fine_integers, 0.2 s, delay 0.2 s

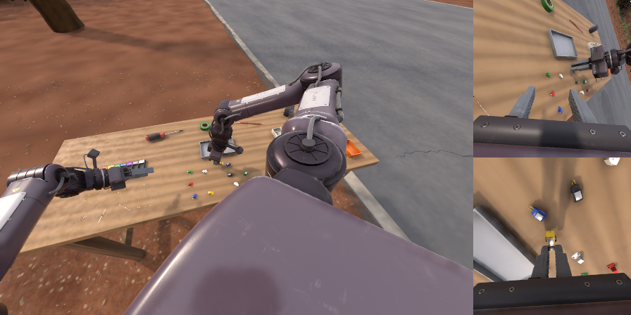R 397 -405 837, 21 5 -98, -28 96 -1, 10. L 553 -178 928, -31 -78 -55, -71 -20 68, 55. Camera 93 -68 1445, 30 -53 -79, -87 -50 0
39695,-40502,83717,-4142,29001,296,955,55311,-17770,92813,18916,-10296,1445,5489

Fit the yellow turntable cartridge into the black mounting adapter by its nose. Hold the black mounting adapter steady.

39441,-40920,81665,-3880,29007,324,0,55847,-16566,93357,18905,-10297,1441,5489
